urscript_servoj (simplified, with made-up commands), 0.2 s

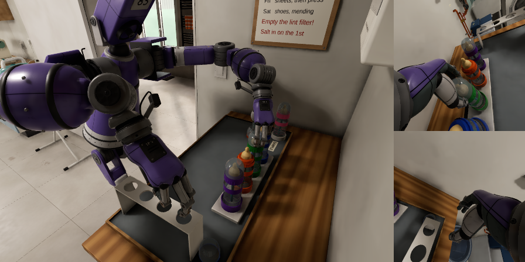R joints 144 65 -120 106 76 -65 54, 527 -317 1143, 0 1 -100, 98 -17 0, 64, tips 15 7 124, 24 86 125, 6 86 126, -10 40 66. L joints 111 39 -95 82 106 -51 -22, 572 94 1060, 0 -1 -100, -51 86 -1, 49, tips 15 -15 124, 25 -79 125, 6 -79 124, -10 -43 56. Torso joints 487. Base. Camera 733 -527 1477, -47 71 -53, 84 54 -2
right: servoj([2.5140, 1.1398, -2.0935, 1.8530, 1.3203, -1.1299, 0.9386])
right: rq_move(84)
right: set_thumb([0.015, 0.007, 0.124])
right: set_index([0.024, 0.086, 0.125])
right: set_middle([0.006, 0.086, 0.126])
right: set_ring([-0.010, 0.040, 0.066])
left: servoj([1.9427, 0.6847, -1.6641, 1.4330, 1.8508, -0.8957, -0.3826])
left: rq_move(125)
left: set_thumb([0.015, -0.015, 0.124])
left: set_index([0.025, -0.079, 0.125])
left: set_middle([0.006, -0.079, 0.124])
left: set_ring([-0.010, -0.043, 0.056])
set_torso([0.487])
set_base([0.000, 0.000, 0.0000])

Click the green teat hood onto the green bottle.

right: servoj([2.5181, 1.1406, -2.0914, 1.8549, 1.3214, -1.1333, 0.9385])
right: set_thumb([0.015, 0.006, 0.124])
right: set_ring([-0.010, 0.041, 0.066])
left: servoj([1.9453, 0.6850, -1.6646, 1.4363, 1.8475, -0.9093, -0.3761])
left: rq_move(122)
left: set_thumb([0.015, -0.014, 0.124])
left: set_index([0.025, -0.080, 0.125])
left: set_middle([0.006, -0.080, 0.124])
left: set_ring([-0.010, -0.042, 0.056])
set_base([0.000, 0.000, 0.0001])
